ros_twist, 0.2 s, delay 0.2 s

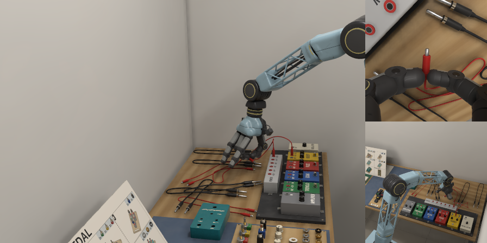R 736 -160 75, 11 5 -99, 57 82 11, 2, tips 0 -14 158, 30 108 170, 0 11 160, -30 100 175. Base. Camera 241 1500 722, 41 -87 -27, -91 -41 -5

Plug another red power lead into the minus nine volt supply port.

twist: {linear: {x: -0.017, y: 0.019, z: 0.007}, angular: {x: 0.02, y: -0.49, z: 0.77}}
gripper: {position: 0.000}
thumb: {thumb_x: 0.000, thumb_y: 0.000, thumb_z: 0.000}
index: {index_x: 0.000, index_y: 0.000, index_z: 0.000}
middle: {middle_x: 0.000, middle_y: 0.000, middle_z: 0.000}
ring: {ring_x: 0.000, ring_y: 0.000, ring_z: 0.000}
cmd_vel: {linear: {x: 0.000, y: 0.000}, angular: {z: 0.00}}
